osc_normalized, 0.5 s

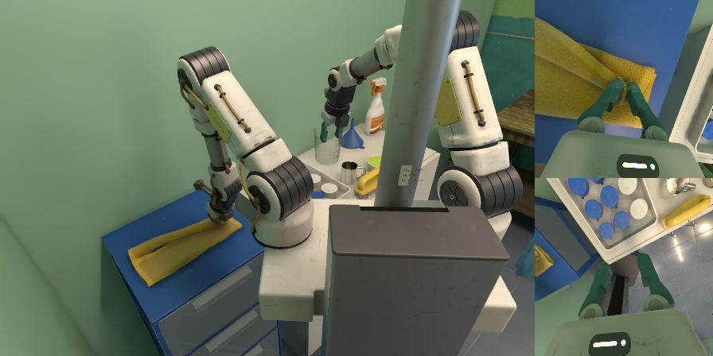R 470 57 233, 18 11 -98, 50 -87 -1, 36. L 302 406 42, 33 36 -87, 73 -68 0, 3. Camera -457 126 748, 80 12 -59, 10 -99 -6

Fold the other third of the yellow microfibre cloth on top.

[0.000, 0.000, 0.000, 0.000, 0.000, 0.000, -0.01, 0.000, 0.000, 0.000, 0.000, 0.000, 0.000, 0.02]
